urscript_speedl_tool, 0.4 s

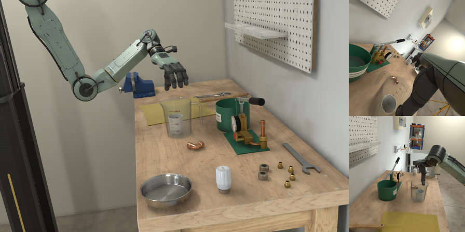R -28 370 1391, 11 96 -27, 39 -29 -87, 115, tips 18 -40 130, 26 152 129, 5 144 132, -18 140 131. Camera 564, -3 33 94, 100 9 0

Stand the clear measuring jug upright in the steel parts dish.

speedl(in_tool([0.000, -0.004, 0.012, 0.00, 0.00, 0.00]), a=5)
rq_move(0)
set_thumb([0.002, 0.011, 0.008])
set_index([-0.001, -0.012, 0.013])
set_middle([0.000, -0.002, 0.010])
set_ring([0.000, 0.004, 0.007])
